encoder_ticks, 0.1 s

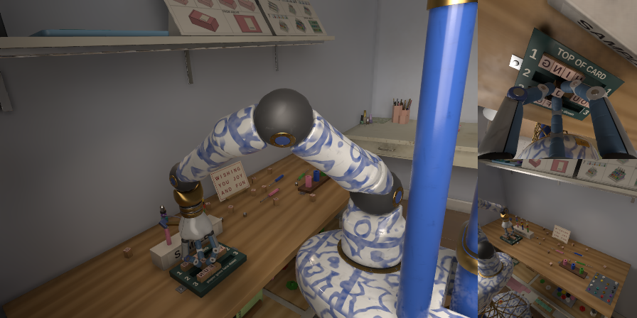R joints -79 47 -60 107 47 58 90, 421 246 41, -2 -4 -100, -4 -100 4, 14, tips 0 -13 145, 14 7 146, -15 7 146. Torso joints 475. Base. Camera -119 653 546, 64 -70 -32, -75 -65 -9
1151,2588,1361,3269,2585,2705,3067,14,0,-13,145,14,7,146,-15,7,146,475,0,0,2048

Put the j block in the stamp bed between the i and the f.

1151,2588,1361,3269,2585,2704,3068,0,0,-10,143,5,5,142,-6,6,142,475,0,0,2048
